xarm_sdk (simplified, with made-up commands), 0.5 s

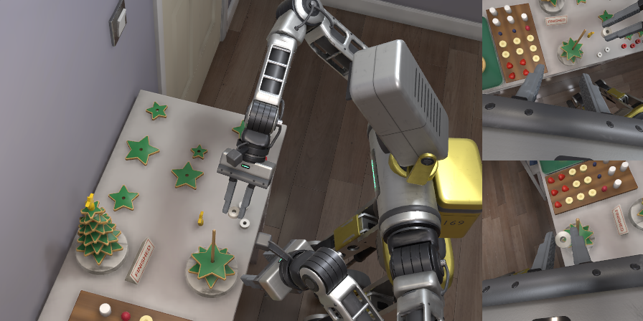R 418 85 273, 23 63 -75, 94 -34 0, 24. L 375 258 358, 43 -38 -82, -66 -75 0, 55. Base. Camera 483 806 1564, -5 -55 -84, -100 0 6
right.set_servo_cartesian([418.2, 85.0, 272.7, 179.9, -41.8, 70.1])
right.set_gripper_position(185)
left.set_servo_cartesian([375.3, 258.0, 358.2, 180.0, -35.2, -41.3])
left.set_gripper_position(427)
base.move(0.0, 0.0, 0.0)

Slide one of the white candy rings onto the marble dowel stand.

right.set_servo_cartesian([459.1, 112.4, 253.7, 179.7, -41.9, 70.3])
right.set_gripper_position(175)
left.set_servo_cartesian([375.2, 258.2, 358.2, 179.9, -35.2, -41.3])
base.move(-0.1, 0.0, 0.0)
